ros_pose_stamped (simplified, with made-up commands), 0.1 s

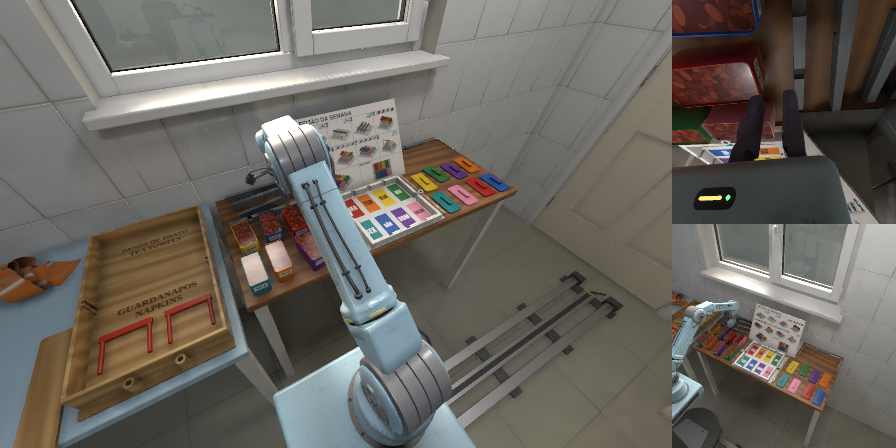R 701 -10 96, -1 1 -100, 99 13 -1, 20. Base. Camera 11 147 660, 61 -32 -72, -46 -89 0
pose: {position: {x: 0.7011, y: -0.0102, z: 0.0960}, orientation: {x: -0.660, y: -0.752, z: -0.001, w: 0.005}}
gripper: {position: 0.0202}
base: {forward: 0.0000, left: 0.0000, turn_left: 0.000}

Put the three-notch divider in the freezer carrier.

pose: {position: {x: 0.7238, y: 0.0073, z: 0.0710}, orientation: {x: -0.698, y: -0.716, z: -0.001, w: 0.005}}
base: {forward: 0.0000, left: -0.0001, turn_left: 0.000}
